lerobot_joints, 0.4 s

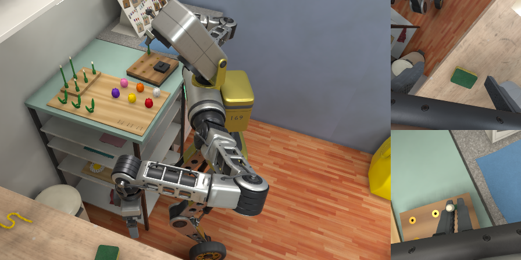R joints 98 129 -90 124 -108 71 34, 245 -581 113, 41 -32 -85, -62 -79 0, 7. L joints 28 114 -15 115 116 -94 17, 291 431 209, 0 0 -100, 0 100 0, 110. Torso joints 392. Base. Camera 211 889 1056, -11 -67 -74, -99 11 5
{"right_j1.pos": 97.6, "right_j2.pos": 129.4, "right_j3.pos": -89.9, "right_j4.pos": 123.6, "right_j5.pos": -107.8, "right_j6.pos": 71.3, "right_j7.pos": 34.0, "right_grip.pos": 6, "left_j1.pos": 28.5, "left_j2.pos": 114.3, "left_j3.pos": -15.2, "left_j4.pos": 115.0, "left_j5.pos": 115.6, "left_j6.pos": -94.2, "left_j7.pos": 16.8, "left_grip.pos": 100, "t1.pos": 392.0, "forward.pos": 0.0, "left.pos": 0.0, "turn_left.pos": 0.0}

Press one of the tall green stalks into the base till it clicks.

{"right_j1.pos": 97.3, "right_j2.pos": 129.3, "right_j3.pos": -92.4, "right_j4.pos": 123.1, "right_j5.pos": -109.1, "right_j6.pos": 69.0, "right_j7.pos": 34.4, "right_grip.pos": 0, "left_j1.pos": 27.9, "left_j2.pos": 114.2, "left_j3.pos": -14.5, "left_j4.pos": 115.0, "left_j5.pos": 115.7, "left_j6.pos": -94.3, "left_j7.pos": 17.1, "left_grip.pos": 100, "t1.pos": 391.7, "forward.pos": 0.0, "left.pos": 0.0, "turn_left.pos": 0.0}
